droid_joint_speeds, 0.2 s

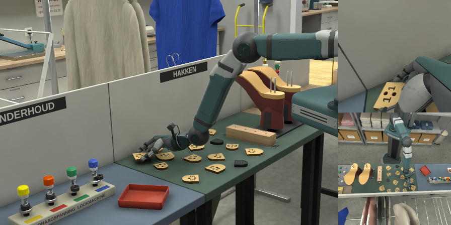R joints -41 83 74 -43 71, 592 505 824, 13 86 -50, 99 -14 0, 39, tips 15 10 124, 15 84 125, 7 44 68. Torso joints 738. Base. Camera -924 1005 1440, 89 -36 -28, -39 -92 -4

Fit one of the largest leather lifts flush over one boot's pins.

[0.15, -0.50, 0.69, -0.19, -0.01, 0.74, 0.000, 0.000, 0.000, 0.000, 0.000, 0.000, 0.000, 0.000, 0.000, 0.000, 0.000, 0.000, 0.00]
